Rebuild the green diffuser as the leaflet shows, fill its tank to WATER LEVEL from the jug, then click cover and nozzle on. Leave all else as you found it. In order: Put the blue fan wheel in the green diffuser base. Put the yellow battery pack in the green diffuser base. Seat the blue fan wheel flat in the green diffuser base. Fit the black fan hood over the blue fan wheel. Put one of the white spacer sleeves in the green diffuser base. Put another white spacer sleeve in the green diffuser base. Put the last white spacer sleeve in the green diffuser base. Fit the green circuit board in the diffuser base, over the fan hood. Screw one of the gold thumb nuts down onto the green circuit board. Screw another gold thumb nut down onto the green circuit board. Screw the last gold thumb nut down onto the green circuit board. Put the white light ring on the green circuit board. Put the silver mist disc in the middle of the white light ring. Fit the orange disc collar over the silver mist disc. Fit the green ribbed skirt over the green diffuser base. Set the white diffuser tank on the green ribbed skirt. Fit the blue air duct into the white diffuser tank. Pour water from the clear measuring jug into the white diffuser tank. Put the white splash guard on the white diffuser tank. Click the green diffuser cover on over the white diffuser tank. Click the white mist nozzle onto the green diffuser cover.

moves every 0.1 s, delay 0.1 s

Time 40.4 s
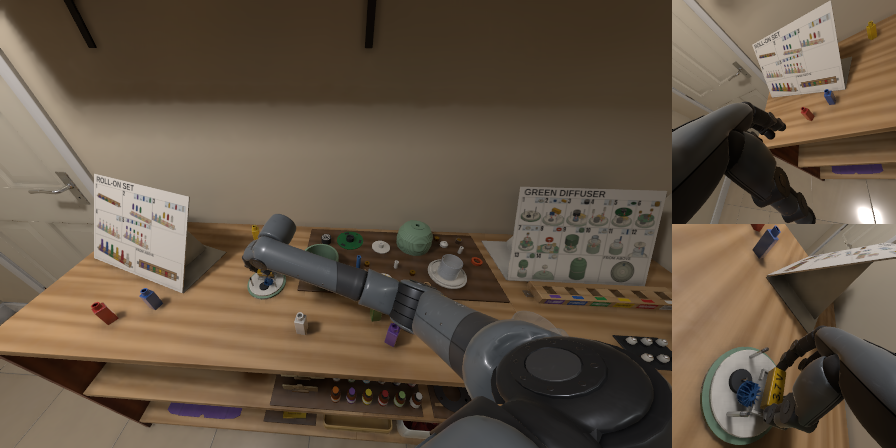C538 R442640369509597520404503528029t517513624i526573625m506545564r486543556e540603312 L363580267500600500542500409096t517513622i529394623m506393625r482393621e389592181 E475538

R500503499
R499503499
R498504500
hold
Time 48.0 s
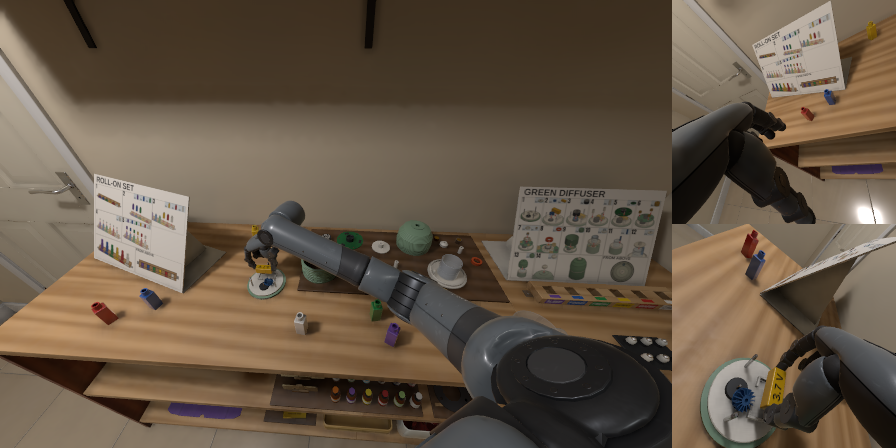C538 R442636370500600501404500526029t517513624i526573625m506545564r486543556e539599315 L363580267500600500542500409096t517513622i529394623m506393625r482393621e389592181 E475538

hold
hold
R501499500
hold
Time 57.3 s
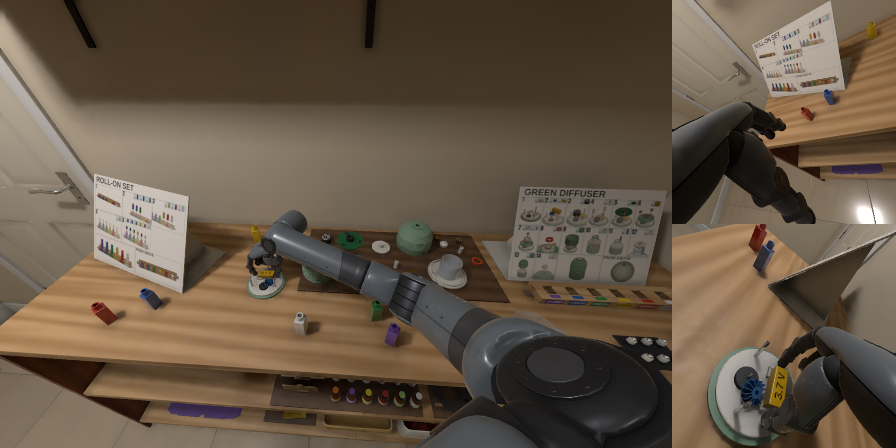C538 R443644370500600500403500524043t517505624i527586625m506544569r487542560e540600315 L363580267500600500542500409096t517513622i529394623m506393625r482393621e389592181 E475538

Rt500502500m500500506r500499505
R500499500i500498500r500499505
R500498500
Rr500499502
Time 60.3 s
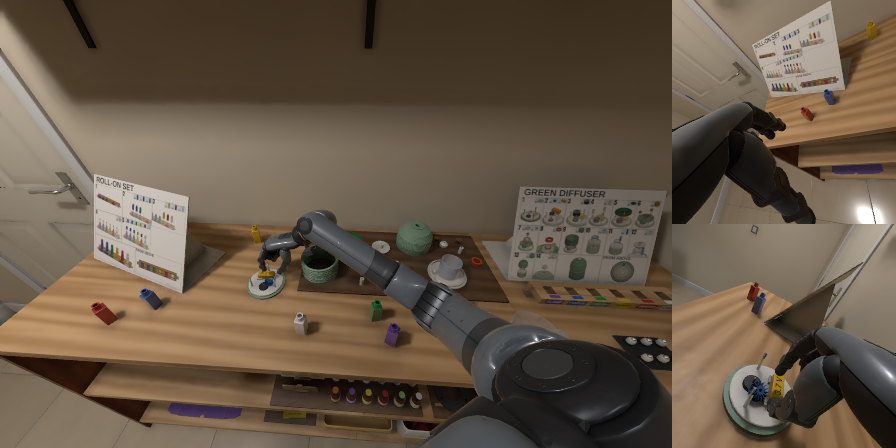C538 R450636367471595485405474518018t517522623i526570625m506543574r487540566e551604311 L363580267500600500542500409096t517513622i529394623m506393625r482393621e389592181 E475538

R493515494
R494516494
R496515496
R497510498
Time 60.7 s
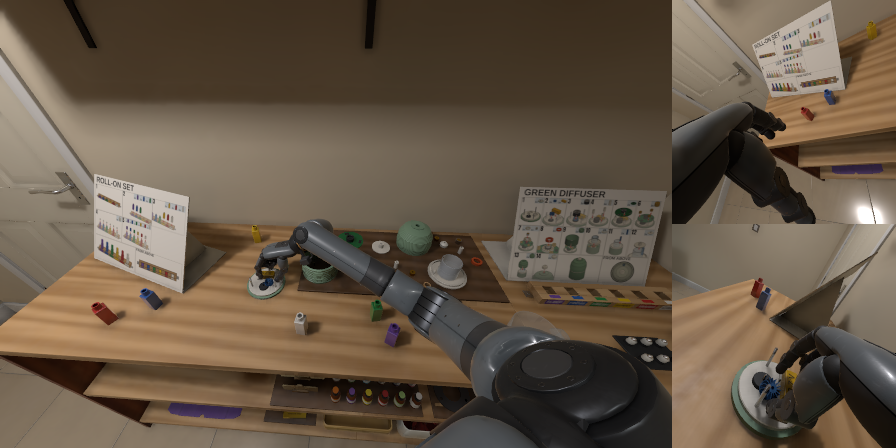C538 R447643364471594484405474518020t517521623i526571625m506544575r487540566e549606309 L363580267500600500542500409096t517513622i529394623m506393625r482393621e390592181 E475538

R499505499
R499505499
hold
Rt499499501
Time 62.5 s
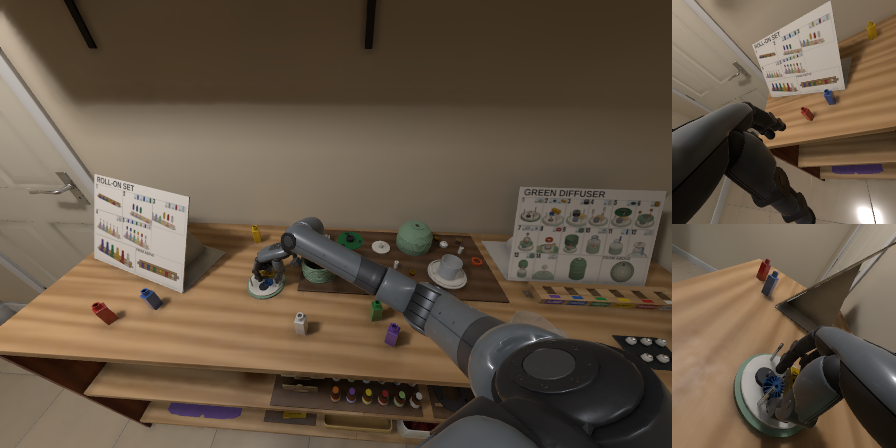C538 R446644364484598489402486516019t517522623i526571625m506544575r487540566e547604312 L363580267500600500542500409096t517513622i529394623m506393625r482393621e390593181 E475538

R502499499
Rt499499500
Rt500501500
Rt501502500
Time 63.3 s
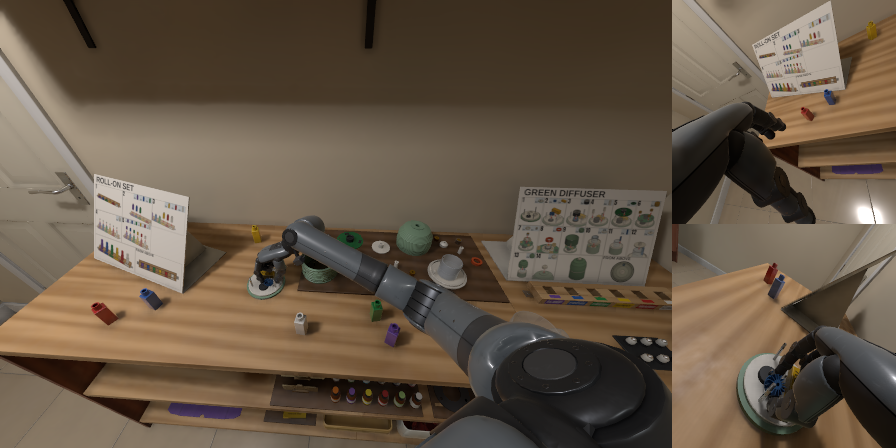C538 R447644364485598488402486511015t517524623i525567625m506544575r487540566e547603312 L363580267500600500542500409096t517513622i529394623m506393625r482393621e390592181 E475538

Ri500494500
Rt500501500i500496500
Rt501504499i500495498m500500499
R500500500t501509498i499491497m500500497r500500498
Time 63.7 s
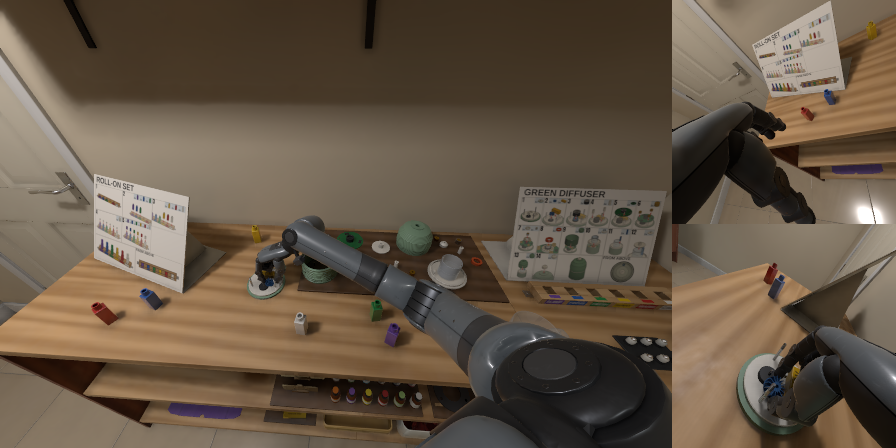C538 R447644364485598488402486511013t517524624i525563625m506544575r487540566e547603312 L363580267500600500542500409096t517513622i529394623m506393625r482393621e390592181 E475538

Rt501514497i499488495r500500497
Rt501513497m500500497
Rt502514497i499487496m500500497r500500497
Rm500500497r500500497
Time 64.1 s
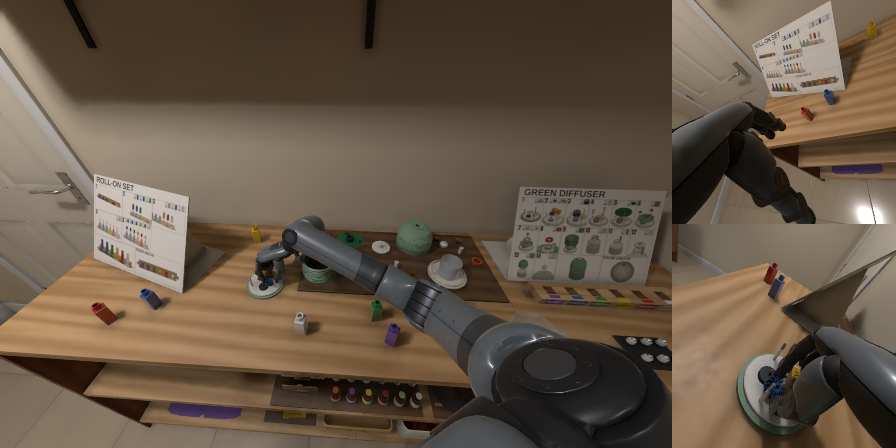C538 R447644364485598488402486511011t515526623i525562624m506544572r487540564e547603312 L363580267500600500542500409096t517513622i529394623m506393625r482393621e390592181 E475538

R501496501m500500497r500500497
R502490501m500500497r500500497
R502485501
R501481501t504513497m500500497r500501497
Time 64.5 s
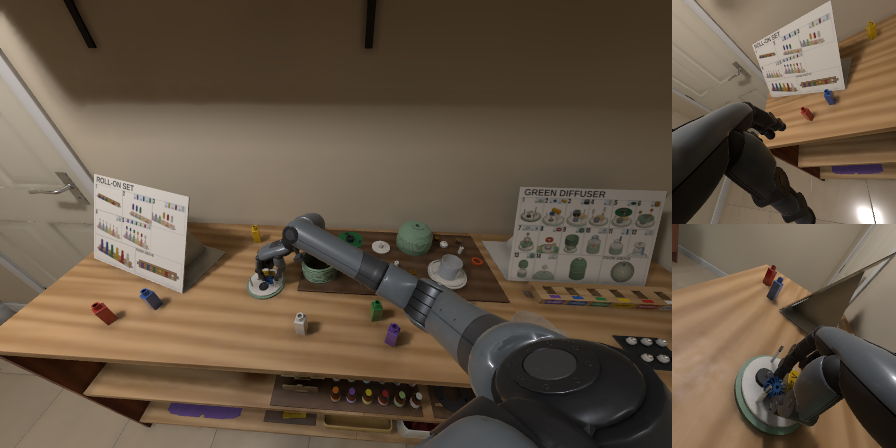C538 R448640364485598488402486512010t515526623i525562625m506544567r487540560e548603313 L363580267500600500542500409096t517513622i529394623m506393625r482393621e390593181 E475538

R500479501
R500479500
R500485500m500501498r500501499
R500493500
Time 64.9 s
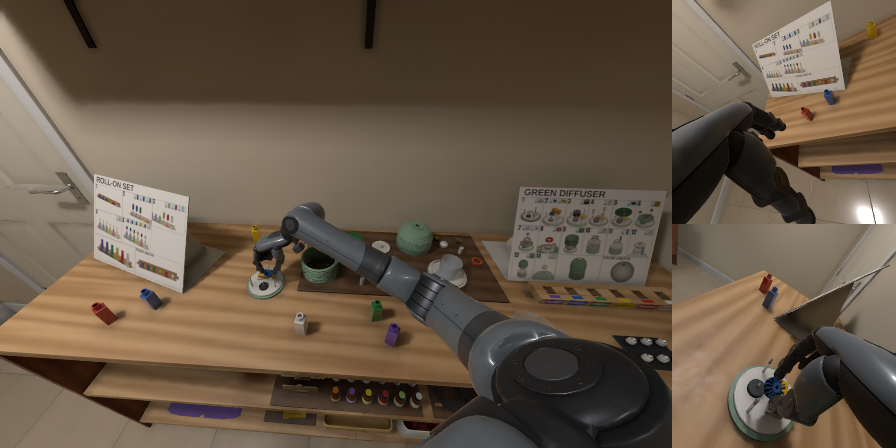C538 R448632364485598488402486512010t516526623i525562625m506544565r487541557e549601314 L363580267500600500542500409096t517513622i529394623m506393625r482393621e390592181 E475538

hold
Rr500501499
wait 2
R498499494501504499500
R496498487503509497500
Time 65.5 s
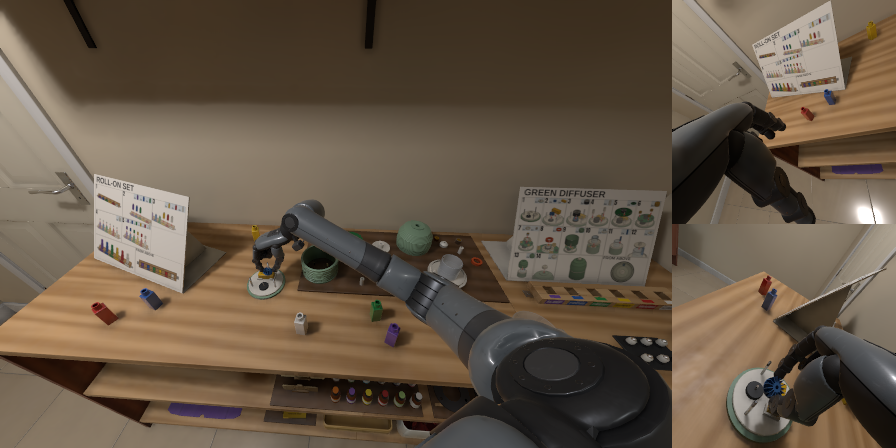C538 R447631363485598489402487514011t516526623i525562625m506545564r486543556e549601314 L363580267500600500542500409096t517513622i529394623m506393625r482393621e390592181 E475538

R493498479505514494500
R489498471506519493500
R487500467507521492500
R487503468507521491500
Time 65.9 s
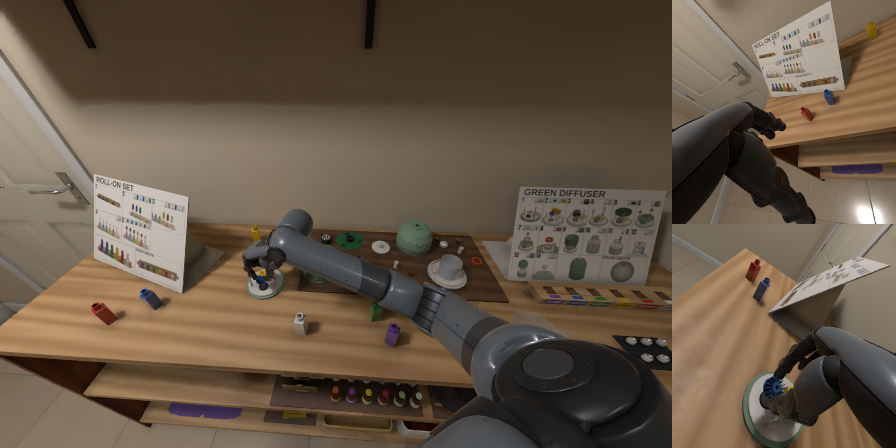C538 R444631352494600500408494539011t516526623i525562625m506545564r486543556e550606310 L363580267500600500542500409096t517513622i529394623m506393625r482393621e389592181 E475538

R487509470506522491500
R489516474505521491500
R492523480504517491500
R495528486502512493500
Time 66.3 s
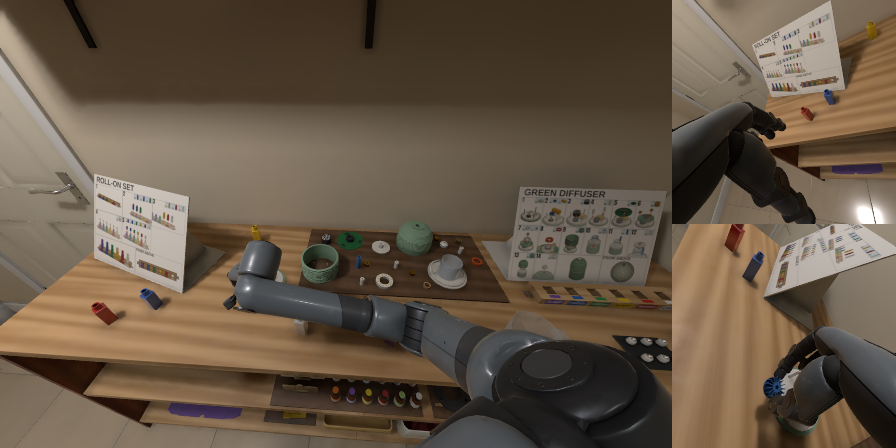C538 R440637341508599507424501565011t516526623i525562625m506545564r486543556e541611304 L363580267500600500542500409096t517513622i529394623m506393625r482393621e390592181 E475538

R497526492501507496500
R499521497501503498500
R500513499
R500508500
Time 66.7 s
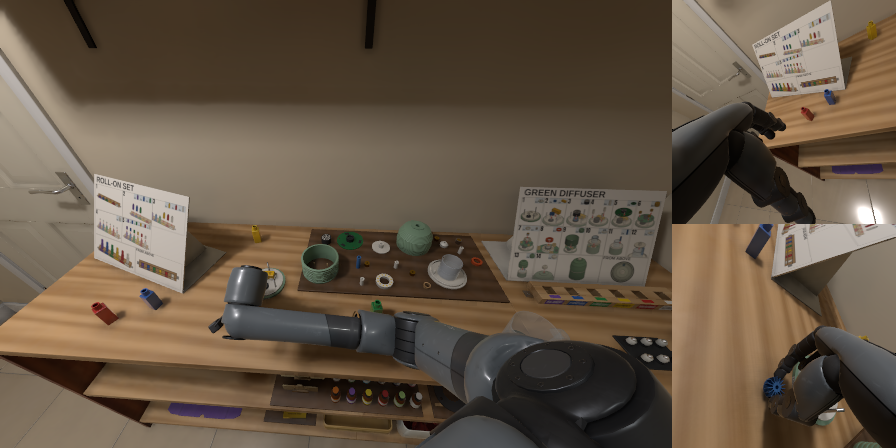C538 R439646339512599508428503570011t516526623i525562625m506545564r486543556e538613301 L363580267500600500542500409096t517513622i529394623m506393625r482393621e390592181 E475538

R501505500
R501504500
hold
hold
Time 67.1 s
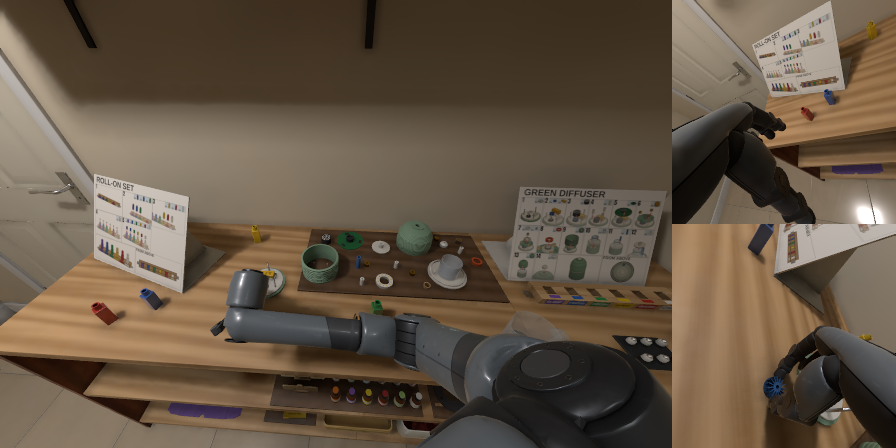C538 R439648339512599508428503570011t516526623i525562625m506545564r486543556e539613301 L363580267500600500542500409096t517513622i529394623m506393625r482393621e390593181 E475538

R500501500t503510498i499491497
Rt501503499i500497499
R500500500t500499500i500501500
Rt500499500i500501500
Rt500499500i500502500
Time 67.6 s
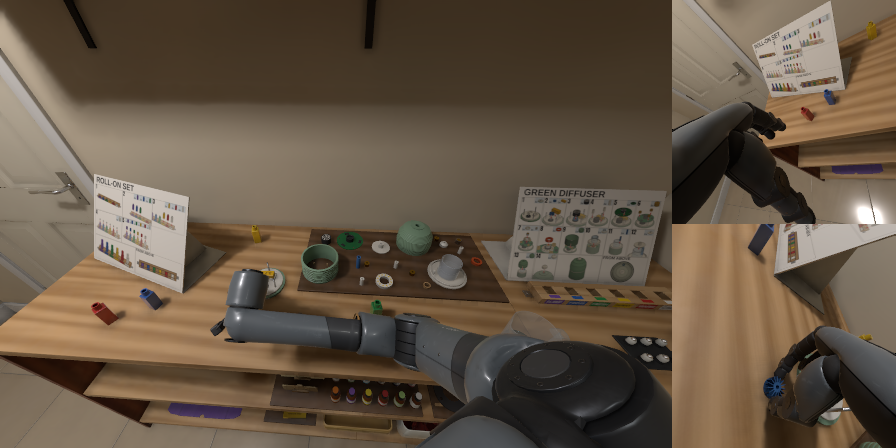C538 R439647339512599508428503569014t516524623i525563625m506545564r486543556e539613301 L363580267500600500542500409096t517513622i529394623m506393625r482393621e390593181 E475538

R500499500t500498500i500502500
R500497500t501495500i501508500m500500502r500499502
R500494501t501493500i501510500m500499505r500499505
R500490501t501496500i501507500m500500506r500497506
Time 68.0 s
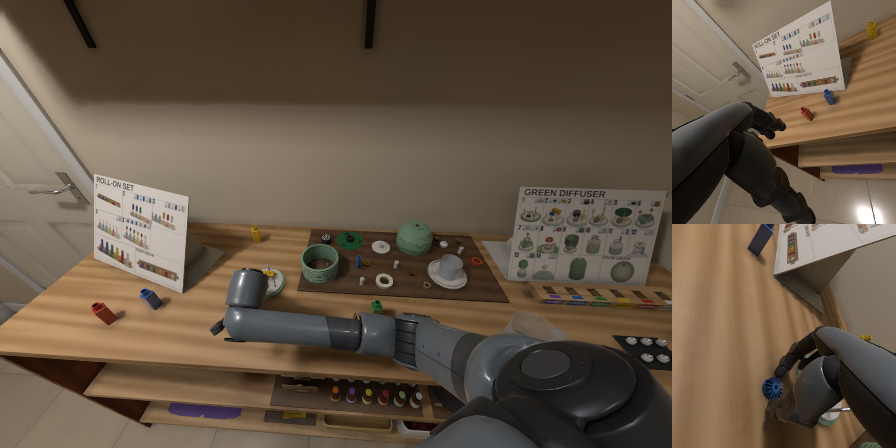C538 R439646339512599508428503569021t516520623i526570625m506544566r487542558e538613301 L363580267500600500542500409096t517513622i529394623m506393625r482393621e390593181 E475538

R501488500t501500500m500500506r500498506
R500492500500499500500m500500506r500499505
R500497500t500501500r500501504
hold
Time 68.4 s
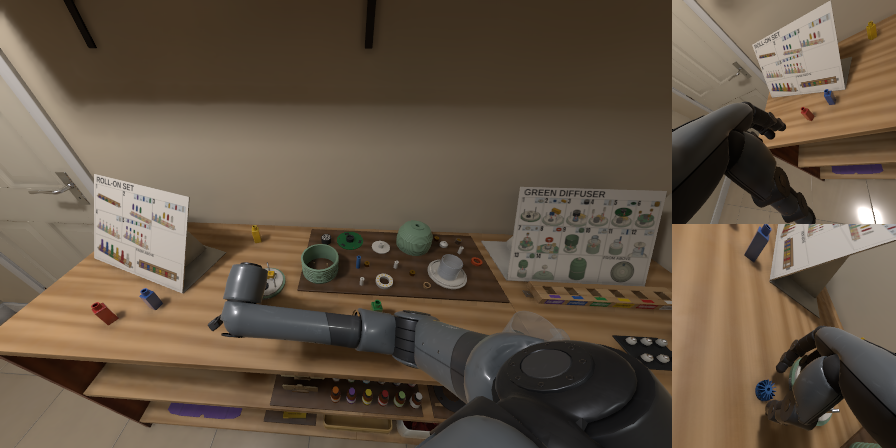C538 R439643339512599508428503569023t517519623i526573625m506544573r487540565e538613302 L363580267500600500542500409096t517513622i529394623m506393625r482393621e390592181 E475538

Rm500500501
Rr500500501
hold
Rt500499500i500502500m500500501
Rt500493502i501510502m500501512
Rt500481501i502520501m500513533
Rt500474499i503527498m500544546
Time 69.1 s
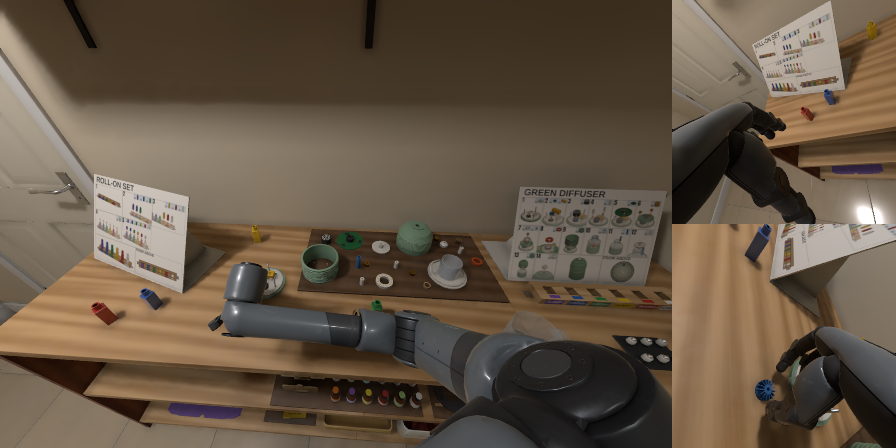C538 R439643339512599508428503569026t517517624i526576626m506544578r487540567e538613302 L363580267500600500542500409096t517513622i529394623m506393625r482393621e390592181 E475538

Rt500476497m500558536
Ri501511498m500543516
Rt500493498i501505499m500524501
Ri500503499m500511499
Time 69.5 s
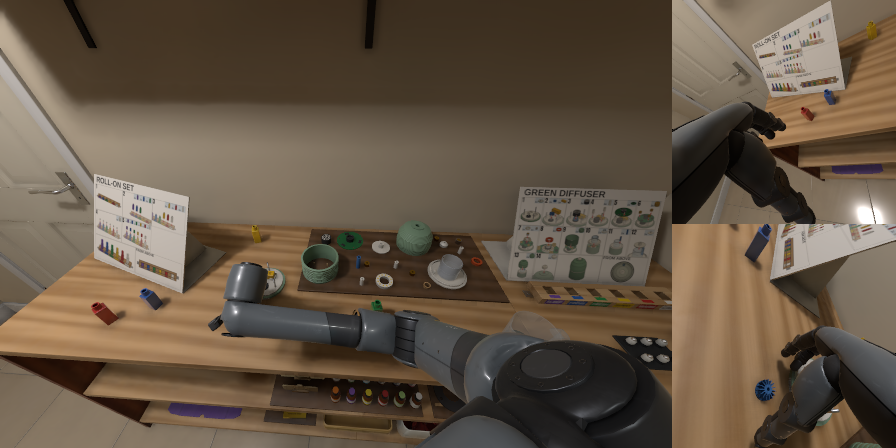C538 R439643339512599508428503569094t517490623i529603624m506596625r487540567e538613302 L363580267500600500542500409096t517513622i529394623m506393625r482393621e390592181 E475538

hold
Rm500503500
Ri500501500
Rt500504501i500497501m500499500
R500496500499496501500t500513502i499488502m500493500
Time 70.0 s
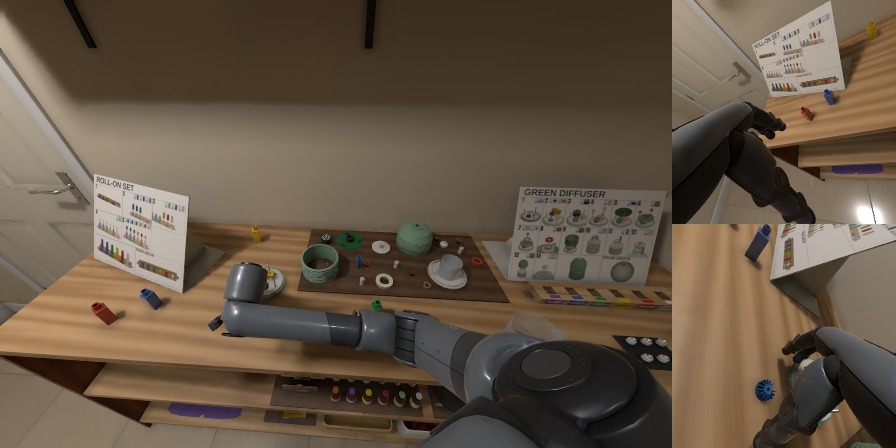C538 R439643339512599508428503569096t516488622i529606623m506607624r487540567e538613302 L363580267500600500542500409096t517513622i529394623m506393625r482393621e390592181 E475538

R501492500498491502500t500518502i498484501m500488500
R501490500497486504500t500515501i499487500m500488500
R502490501496482505500t500512500i499489500m500488500
R502493501496480504500t500512500i499488500m500488500e516492511
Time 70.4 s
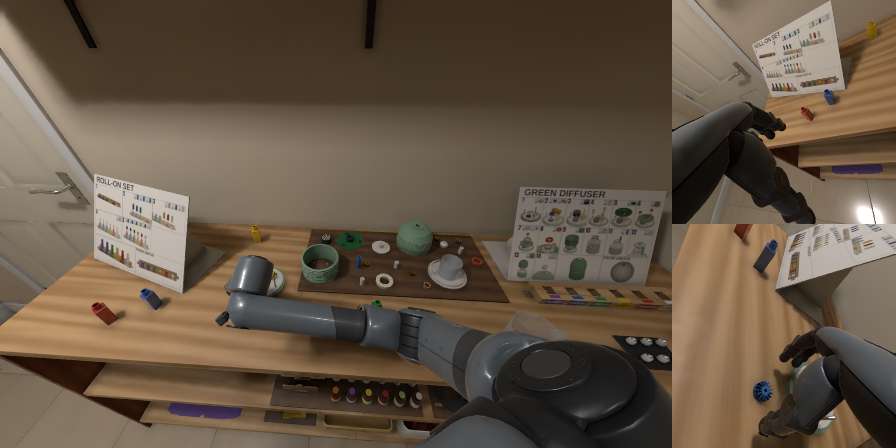C538 R439640339507600506417502556070t517505624i527589625m506595624r487540567e543611304 L363580267500600500542500409096t517513622i529394623m506393625r482393621e390593181 E475538

R503496502495480504500t500509500i499488500m500488500
R503498502495483503500t500506500i500495500m500488500
R502499501497487502500t500503500i500496500m500495500
R501500500498492502500t500502500m500495500
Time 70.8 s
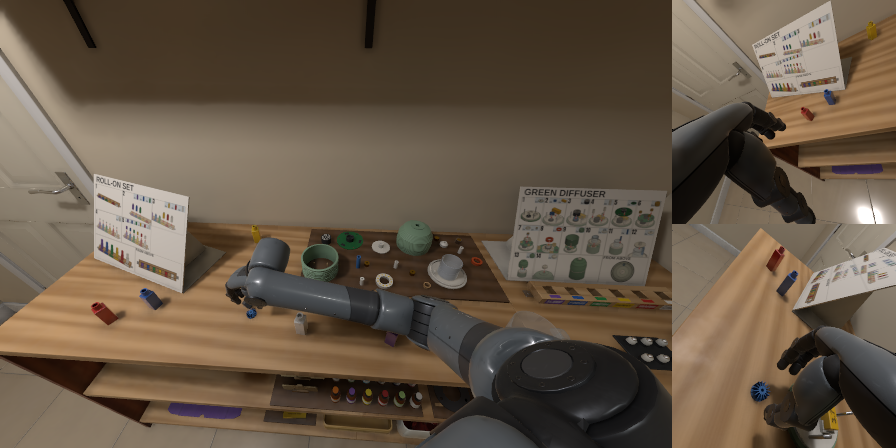C538 R440638340501600501405501530047t517515624i526578625m506580625r487540567e547608308 L363580267500600500542500409096t517513622i529394623m506393625r482393621e389592181 E475538

Rm500499500
Rt500499500
Rt500502500i500499500m500499500
Rt500507499i500497499m500497499r500500498
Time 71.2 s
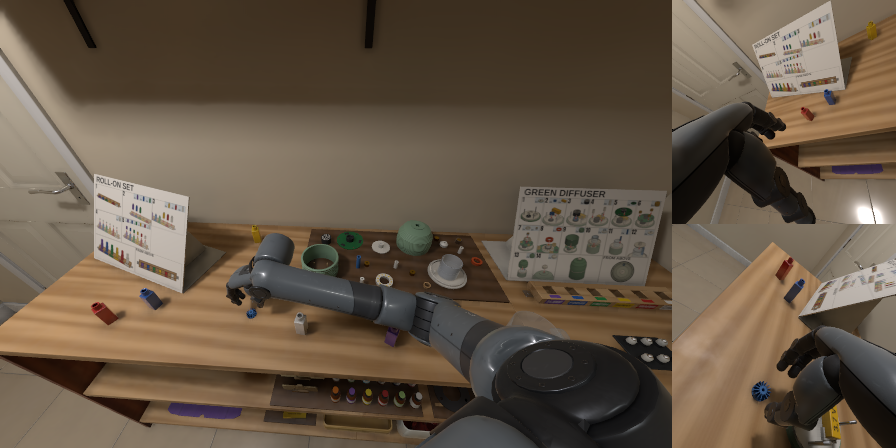C538 R440638340500600500403500526044t517516624i526576625m506578625r487540567e548607308 L363580267500600500542500409096t517513622i529394623m506393625r482393621e389592181 E475538

Rt500501500i500501500m500499500r500499500
Ri500501500m500499500r500500501
Rr500500501
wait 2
R499505498
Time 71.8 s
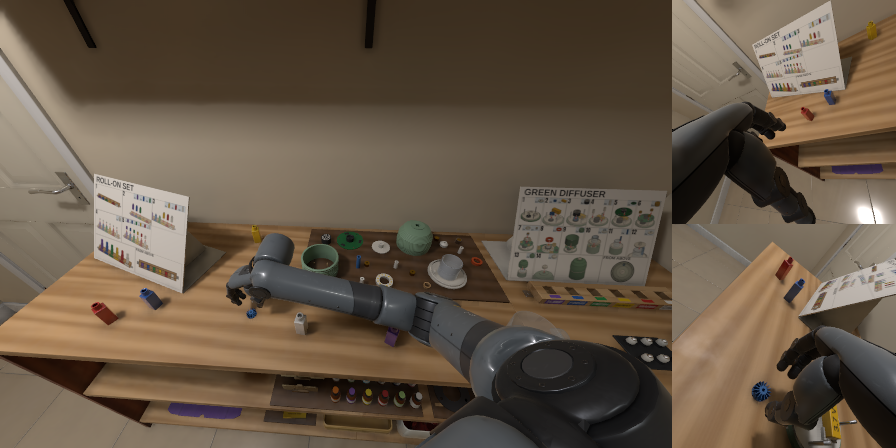C538 R440638340500600500403500526042t517518624i526576625m506576624r487540567e548607308 L363580267500600500542500409096t517513622i529394623m506393625r482393621e389592181 E475538

R499511496
R499517495
R499521495
R499519497
